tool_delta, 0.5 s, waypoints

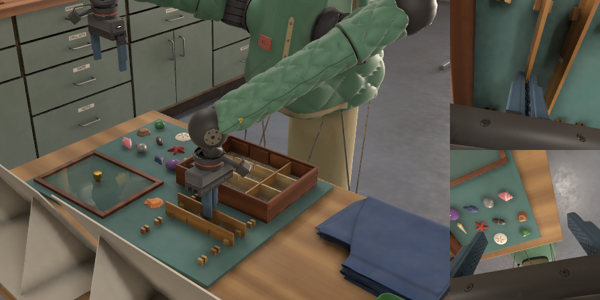R -312 574 1569, 0 100 0, -69 0 72, 110. L -35 784 1158, 0 100 0, -64 0 -77, 3. Base. Camera 822, 0 48 88, 100 0 0

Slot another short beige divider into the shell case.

R500500500500500500500 L497484429500500515497 B500500500
